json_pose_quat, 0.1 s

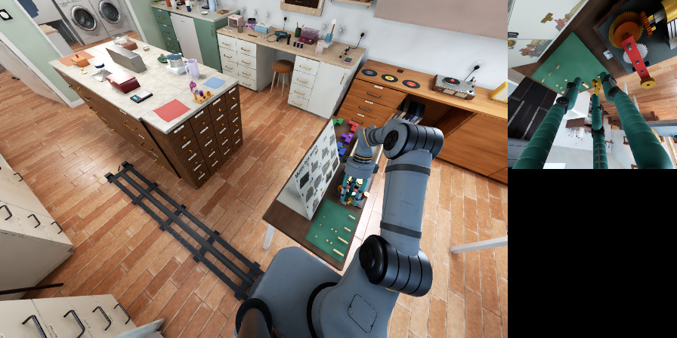R 522 37 97, -36 -27 -89, 93 2 -38, 44. Base. Camera -1 210 822, 47 32 -82, 57 -82 0
{"arm": {"position": [0.522, 0.037, 0.097], "rotation": [0.040, -0.664, -0.712, 0.226], "gripper": 0.044}, "base": [0.000, 0.000, 0.000]}

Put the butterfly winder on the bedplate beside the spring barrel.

{"arm": {"position": [0.557, 0.056, 0.106], "rotation": [-0.095, -0.758, -0.612, 0.204], "gripper": 0.035}}
